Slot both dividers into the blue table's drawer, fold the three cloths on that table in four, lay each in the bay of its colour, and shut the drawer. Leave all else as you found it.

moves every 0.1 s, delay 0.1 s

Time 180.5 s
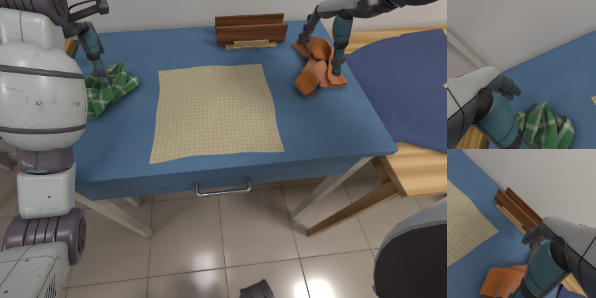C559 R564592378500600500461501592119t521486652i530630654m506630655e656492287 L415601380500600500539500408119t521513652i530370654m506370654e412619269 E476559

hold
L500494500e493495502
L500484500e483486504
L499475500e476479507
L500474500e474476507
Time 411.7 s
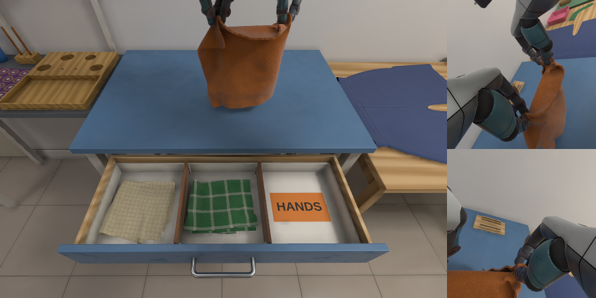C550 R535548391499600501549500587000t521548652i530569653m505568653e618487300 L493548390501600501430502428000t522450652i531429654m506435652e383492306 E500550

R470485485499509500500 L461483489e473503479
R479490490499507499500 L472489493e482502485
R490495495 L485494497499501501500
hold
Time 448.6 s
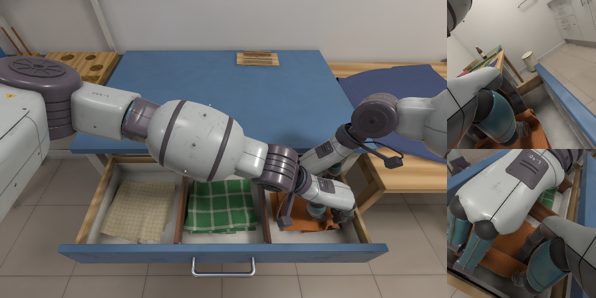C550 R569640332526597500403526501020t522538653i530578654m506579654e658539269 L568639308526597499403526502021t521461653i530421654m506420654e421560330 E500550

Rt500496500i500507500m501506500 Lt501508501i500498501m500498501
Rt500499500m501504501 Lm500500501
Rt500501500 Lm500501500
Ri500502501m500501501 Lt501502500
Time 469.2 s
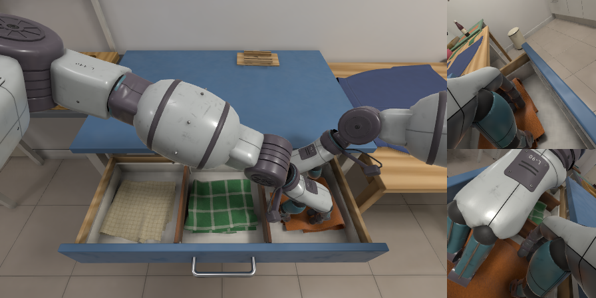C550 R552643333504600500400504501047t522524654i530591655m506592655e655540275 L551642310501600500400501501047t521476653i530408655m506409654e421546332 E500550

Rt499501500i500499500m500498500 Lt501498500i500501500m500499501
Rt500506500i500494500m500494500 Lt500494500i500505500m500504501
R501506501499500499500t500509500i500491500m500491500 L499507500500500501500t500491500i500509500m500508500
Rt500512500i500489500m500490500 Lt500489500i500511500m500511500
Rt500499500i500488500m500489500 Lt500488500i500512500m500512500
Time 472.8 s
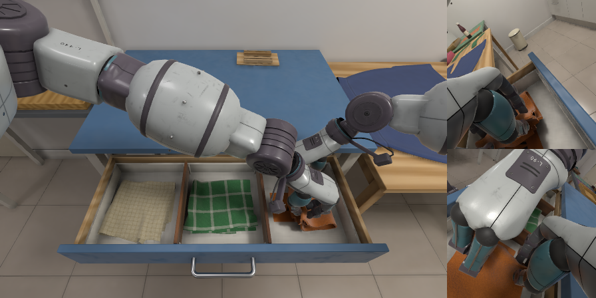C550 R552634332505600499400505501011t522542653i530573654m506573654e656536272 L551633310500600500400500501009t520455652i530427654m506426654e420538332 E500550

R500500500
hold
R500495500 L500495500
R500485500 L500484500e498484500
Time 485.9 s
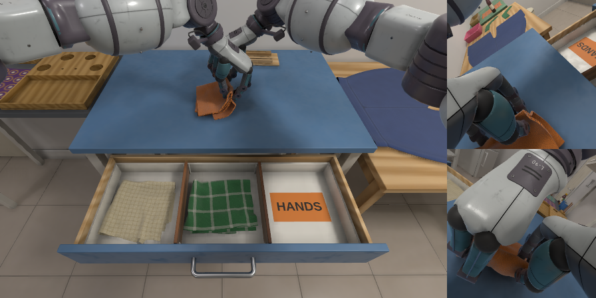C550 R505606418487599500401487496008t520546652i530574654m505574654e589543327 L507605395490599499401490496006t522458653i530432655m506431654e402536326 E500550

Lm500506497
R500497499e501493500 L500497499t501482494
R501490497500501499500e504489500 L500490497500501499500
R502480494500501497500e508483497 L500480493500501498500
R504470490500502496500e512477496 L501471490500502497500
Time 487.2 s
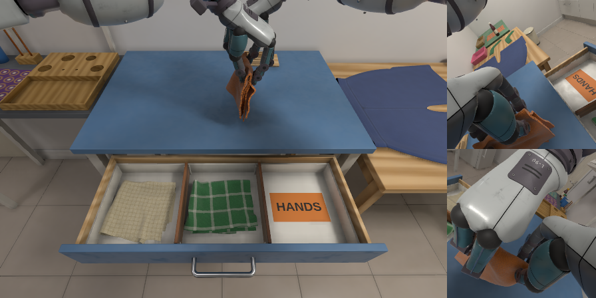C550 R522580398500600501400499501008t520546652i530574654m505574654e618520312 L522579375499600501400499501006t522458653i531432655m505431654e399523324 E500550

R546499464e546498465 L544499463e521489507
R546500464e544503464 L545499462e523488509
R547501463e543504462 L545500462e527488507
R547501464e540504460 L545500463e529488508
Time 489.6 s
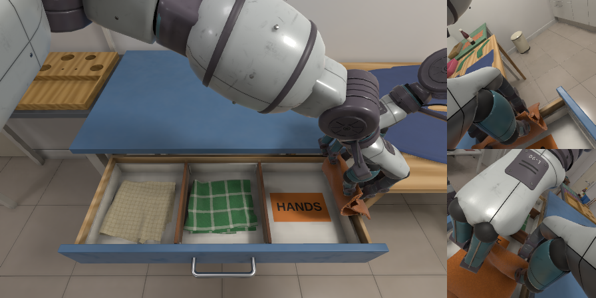C550 R574615336497600500400497501008t520546652i530574654m505574654e665536253 L574614313497600500400497502006t522458653i531432655m505431654e446515333 E500550

R466542501501500509500e491514522 L465542500500500508500e488520501
R472537501501500509500 L471537500500500508500e487529503
R478530500501500508500 L477530500500500508500e489527503
R483522501501500507500 L483522501500500507500m501506498e498514501
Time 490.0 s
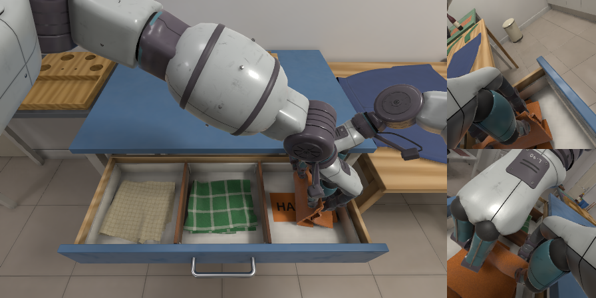C550 R559631336487599499401487501007t520546652i530574654m505574654e661541263 L559630313487599500401487502006t522458653i531432655m505431654e439523334 E500550

R490515500 L488515500500500505500e501505501
R496505501501501503500
Li499512495
R500497501
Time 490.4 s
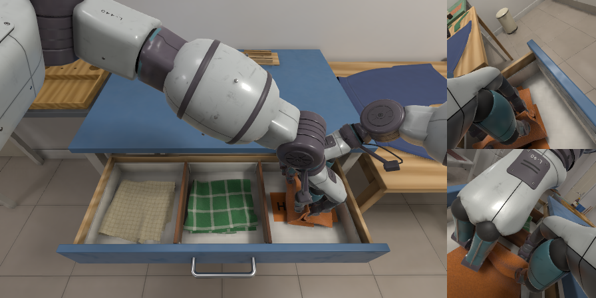C550 R554637336481598500402481501007t520546652i530574654m505574654e660544266 L554636312481598500402481502006t522458653i531433655m506432654e438526334 E500550

hold
hold
R500500501 L500500500
R501495500500500499500 L500495500500500499500
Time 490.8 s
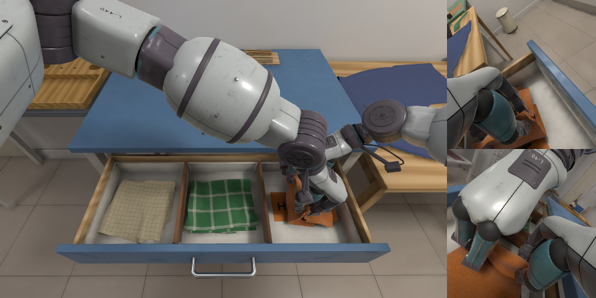C550 R554636336481598501402481502007t520546652i530574654m505574655e660544265 L554635313481598501402481502006t522458653i530433654m506432654e438526334 E500550

R501488500500500498500 L501488500500500498500
R501479500500500496500 L501479500500500497500
R502472500500500495500 L502473499500500495500
R503465500500500494500e501481498 L503465499500500494500e484483497
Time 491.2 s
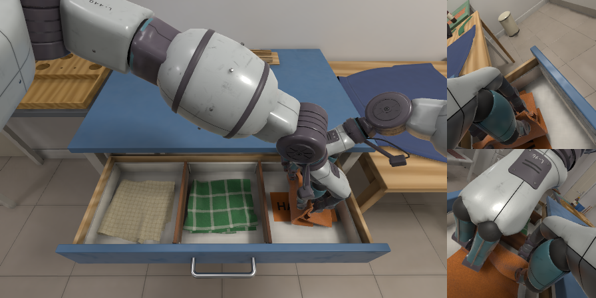C550 R555631336484599501401484502007t520546652i530574654m505574654e660542264 L554629313484599501401484502006t522458653i530433654m506432654e436524333 E500550

R504460501500500492500 L504460500500500493500e482483496
R508458501500500491500 L508459500499500491500
R513462500499500489500e501489496 L511463499499500490500e484493496
R519468500499500488500e502485496 L517470500499500488500e489499499
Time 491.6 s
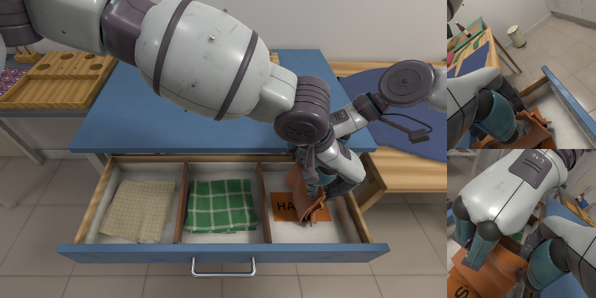C550 R558615336495600501400495502008t520546652i530574654m505574654e661534263 L557614313495600500400495501006t522458653i530432655m506431655e429519332 E500550

R523474501500500487500e500481497 L523475500500500487500e494506500
R525481501500500487500 L525484500500500487500e497516502
R524488501500500488500 L524489499500500488500e500519503
R521495501499501490500e500494498 L520496499499500491500e502519502
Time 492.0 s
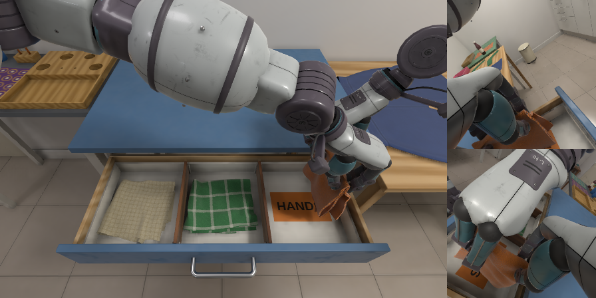C550 R567605336512599500401512501008t521545652i530573654m506574654e662528261 L567604312512599500401512502005t522457653i530432655m506431655e426520332 E500550

R516498501499501492500 L515499500500500493500e503516502
R509497502 L509498501
hold
L501500500
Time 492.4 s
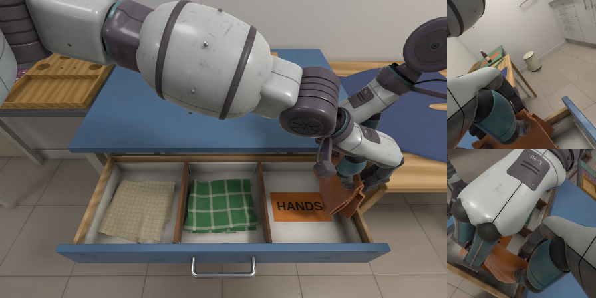C550 R573604335520598499402520502008t521545652i530573654m506573654e662527260 L573603312520598500402520502005t522457653i530432655m506431655e427525332 E500550

R500500500
hold
hold
hold
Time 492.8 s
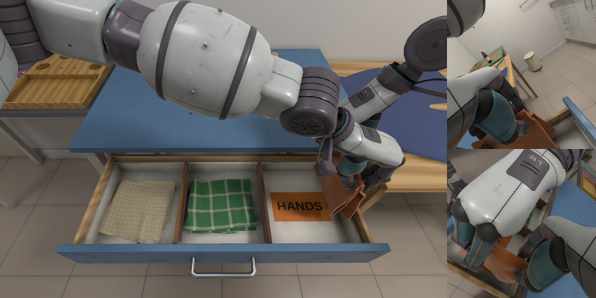C550 R573604335520598499402520502008t521545652i530573654m506573654e662527260 L573603312520598500402520502005t522457653i530432655m506431655e427525332 E500550

hold
hold
hold
hold
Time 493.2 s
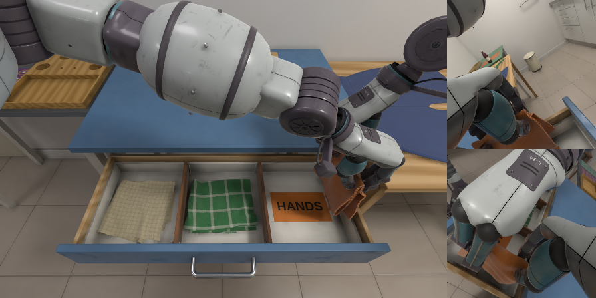C550 R573604335520598499402520502008t521545652i530573654m506573654e662527260 L573603312520598500402520502005t522457653i530432655m506431655e427525332 E500550

hold
hold
hold
hold
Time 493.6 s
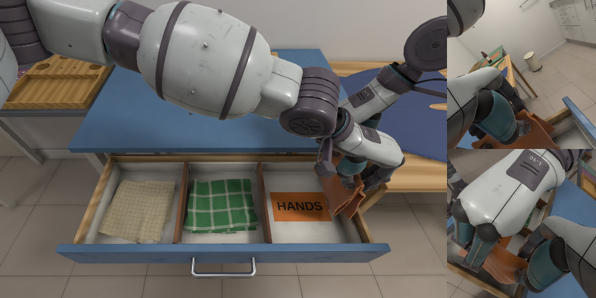C550 R573604335520598499402520502008t521545652i530573654m506573654e662527260 L573603312520598500402520502005t522457653i530432655m506431655e427525332 E500550

hold
hold
hold
hold
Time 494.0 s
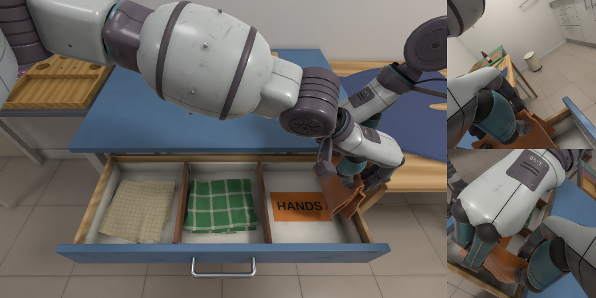C550 R573604335520598499402520502008t521545652i530573654m506573654e662527260 L573603312520598500402520502005t522457653i530432655m506431655e427525332 E500550

hold
hold
hold
hold
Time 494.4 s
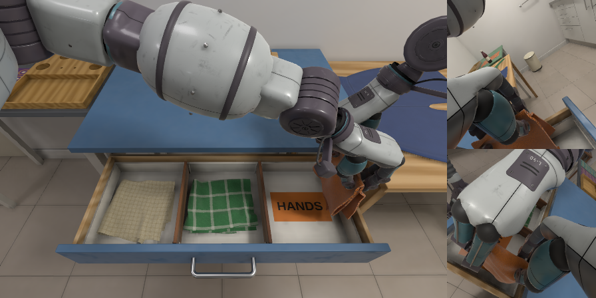C550 R573604335520598499402520502008t521545652i530573654m506573654e662527260 L573603312520598500402520502005t522457653i530432655m506431655e427525332 E500550

hold
hold
hold
hold
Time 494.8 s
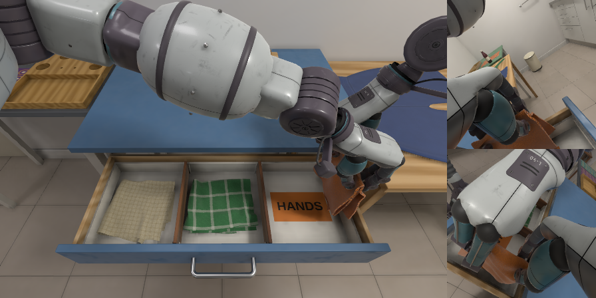C550 R573604335520598499402520502008t521545652i530573654m506573654e662527260 L573603312520598500402520502005t522457653i530432655m506431655e427525332 E500550

hold
hold
R502501500 L503501500
R506502500 L506502500
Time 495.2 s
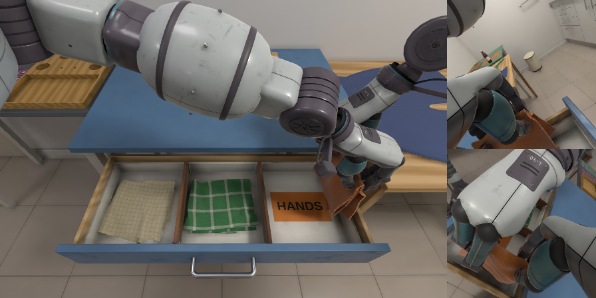C550 R574604335520598499402520502008t521545652i530573654m506573654e662527260 L573603312520598500402520502005t522457653i530432655m506431655e428526332 E500550

R510504501 L510504499
R512505501 L513505499
R509509500 L511509499499500500500
R505512500500500501500 L505512500
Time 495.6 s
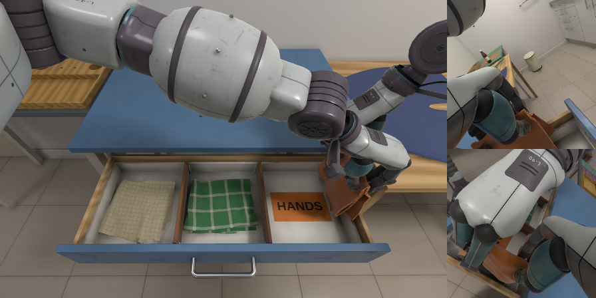C550 R577606335520598499402520502008t521545652i530573654m506573654e663528258 L577605312520598500402520502005t522457653i530432655m506431655e431527333 E500550

R497516500500499502500e499502502 L497516500500500501500
R491518501500499503500e499502505 L492518499500500502500
R486518501500500504500e497503508 L486519499500500504500
R483518500500500505500 L482518499500500505500
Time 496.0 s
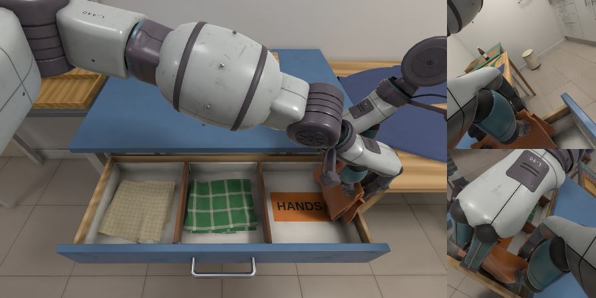C550 R575613336517599499401517501008t521545652i530573654m506573654e663529258 L576611312518598499402518501005t522457653i530432655m506431655e432531333 E500550

R479514500501500507500 L479514500500500507500
R476512500501500508500 L477512500500500508500e496486498
R476513500500500509500 L476513500500500509500e498485498
R476516500500500509500 L476515499500500509500e496488499
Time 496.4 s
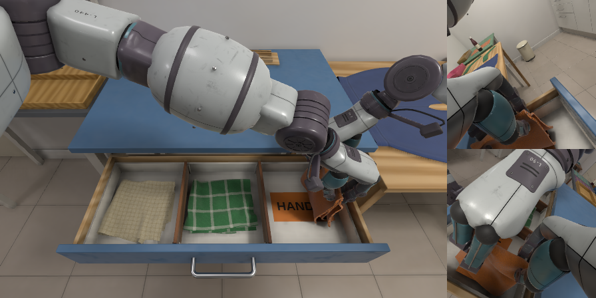C550 R566619336508600500400508501007t521546652i530573654m505573654e661533262 L566618313508600500400508501005t522457653i530432655m506431655e430530333 E500550

R476520500500500509500 L475519499500500509500e499493499
R476521500500500510500 L476520500500500509500
R476519501501500510500 L477519500500500509500
R478521499501500509500 L478522499499500509500
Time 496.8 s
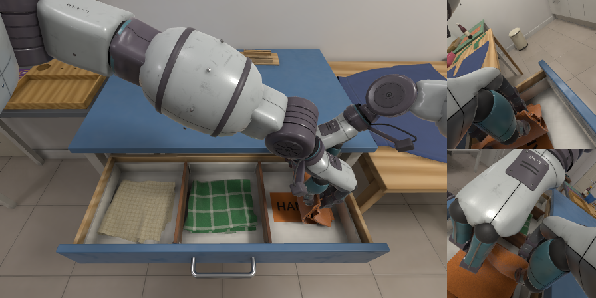C550 R555628336494600499400494501007t521546652i530574654m505574654e659538267 L555627313495600500400495501006t522458653i530432654m506431655e428526333 E500550

R481517500501500508500 L482517500500500508500
R486513500500500506500 L487512500500500506500
R493507500 L493506499i499512496
hold
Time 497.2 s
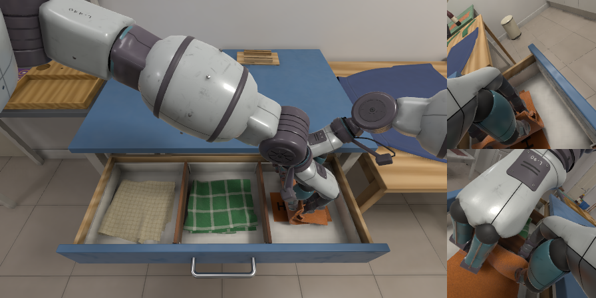C550 R549633336487599500401487501007t521546652i530574654m505574654e658542269 L549632313487599500401487501005t522458653i530433654m506432655e428526333 E500550

hold
Lm500506497
R499501500500500501500 L499501500
R495505501500500502500 L495504500500500502500
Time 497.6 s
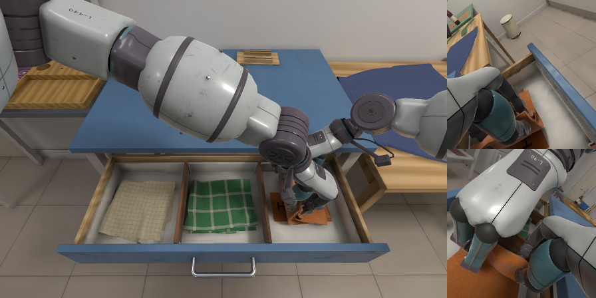C550 R549633336486599500401486501007t521546652i530574654m505574654e658543270 L549632313487599500401487501005t522458653i530433655m506432654e428526333 E500550

R491509501500500503500e497503506 L491508500500500503500e501497500
R489512500500500503500 L489511501501500504500
R490513500500500504500 L489513501501500504500
R492514500500500505500 L492513500500500505500
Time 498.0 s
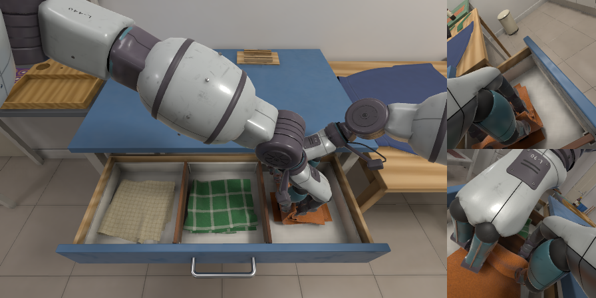C550 R545637336483599500401483501007t521546652i530574654m505574654e656543272 L545635313483598500402483501005t522459653i530433655m505432654e429525333 E500550

R494514500500500505500 L494513500500500505500e505511501
R497510500 L497509500e501511501
R499506500500500502500 Lt502481494e500507500
hold
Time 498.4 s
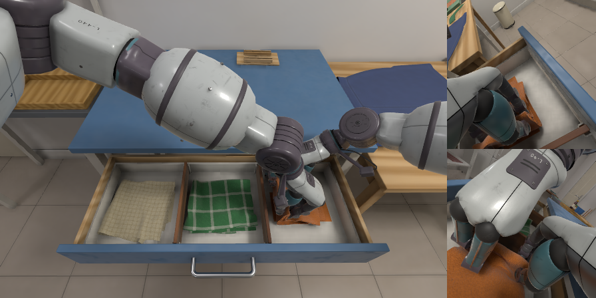C550 R543641336478597500403478501007t521547651i530575654m505574655e655548273 L542640313478597500403478501005t522459653i530434654m505433654e429529333 E500550

R500501500
hold
Rt502509497i500491497m501496498 Lt501484495i499508496m501503498
Rt501499500i500498499m500501499 Lt501494498i500497499m500495500
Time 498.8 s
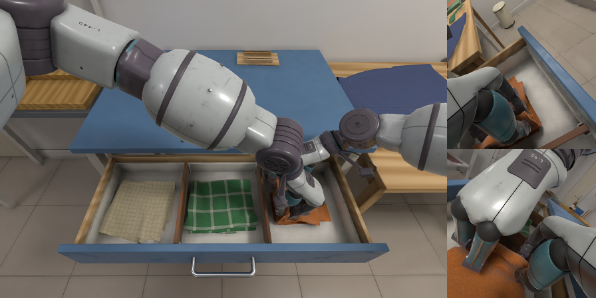C550 R543642336477597500403477501007t521547651i530575654m505574655e655549273 L543640313478597501403478501006t522459653i530434654m505433654e429530333 E500550

Rt501489502i500506500m500507500 Lt500505500i500487500m500487501
Rt501486502i500508500m500508500 Lt500509500i500485500m500486501
Rt501485502i500507500m500507500 Lt500510501i500486501m500487501
Rt500486502m500507500 Li500489500m500490500
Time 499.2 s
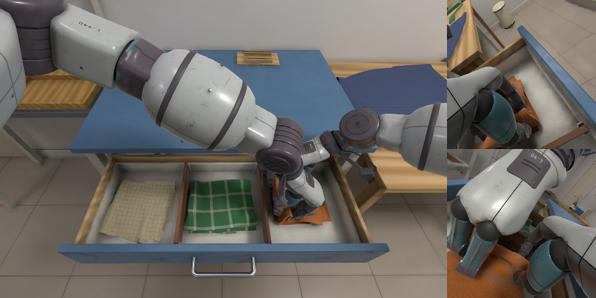C550 R543642337477597500403477501020t522540652i530582655m506580654e656549273 L542640313478597501403478501024t521465653i530421654m506421654e429530333 E500550

Rt500487502i500501500 Lt500502500i500492501m500493501
Rt500488502i500499500m500506501 Lt500499500
hold
Rt500489502m500507502 Lt500493499i500499500m500499500
Lt501488498i500504499m500501500
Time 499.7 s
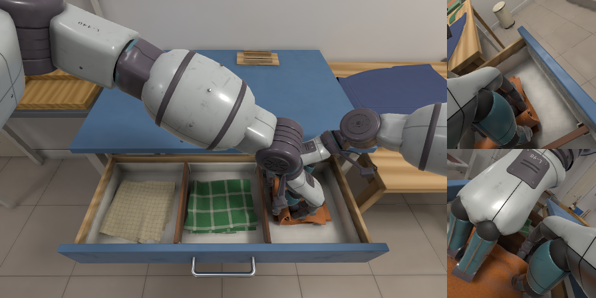C550 R543641337477597500403477502028t522534653i530583655m506581653e656549273 L542640313478598501402478501032t521467653i530414654m506415654e429530333 E500550

Rm500507502 Lt501485496i500507498m500503499
Rt500490501m500507502 Lt501491498i500506499
Lm500502500
R499497499t499490501 L500495501t500503501i500499501m500500501
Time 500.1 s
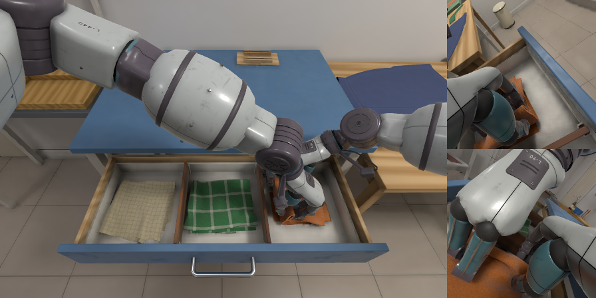C550 R543641337477597500403477502030t522533653i530583655m506583654e656549273 L543640313478598501402478501015t522454651i530420653m506417653e429530333 E500550

R499483499 L500481501t500504501i500498501
R499468500t500494501m500503501 L500466500t500504502
R499457500t501509499i500497499m500497499e506482493 L500456499t500504501e494469496
R500453499t501518497i500493499m500492498e506479493 L500452500e494466495
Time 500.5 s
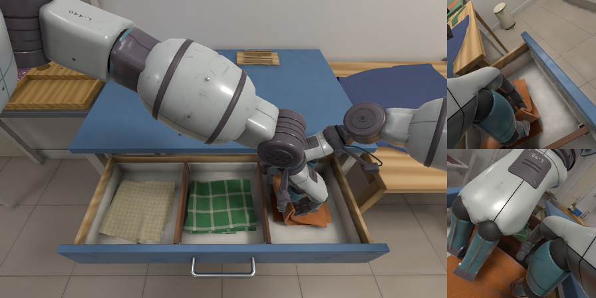C550 R543635336477597500403477502040t521524654i530583655m506587656e657546270 L542633313478598501403478501019t522457652i530419654m506417654e427525332 E500550

R500452499500500499500t502522495i499490497m500491497 L500452500t499509501i500498501m500499501e494468493
R502452500500501499500t500499500i500502501m499500500 L496452502500499500500e488470491
R505453499500503500500i500507502m500504501 L489454505500497500500e481472489
R511458498500506501500 L477458509500494499500t500502500e467478486
